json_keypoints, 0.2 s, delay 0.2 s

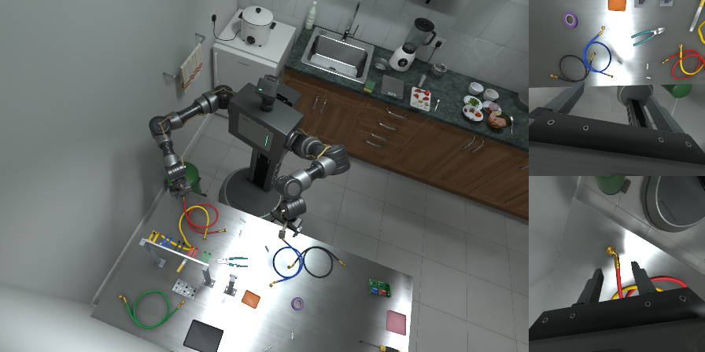R 551 -172 54, -1 -1 -100, -83 56 0, 50. L 508 403 428, 0 0 -100, 0 -100 0, 110. Base. Camera 971 449 1575, -46 -19 -87, -56 82 12
{"right": {"points": [552.2, -171.5, 173.9, 580.1, -191.5, 53.7, 522.2, -152.8, 54.1]}, "left": {"points": [508.2, 402.8, 548.2, 508.2, 337.9, 428.2, 508.3, 467.9, 428.3]}, "base": [0.0, 0.0, 0.000]}

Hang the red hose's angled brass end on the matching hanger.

{"right": {"points": [560.2, -160.2, 136.2, 578.4, -174.4, 16.3, 541.7, -148.2, 16.1]}, "left": {"points": [508.3, 403.4, 547.6, 508.3, 338.4, 427.6, 508.4, 468.4, 427.7]}}
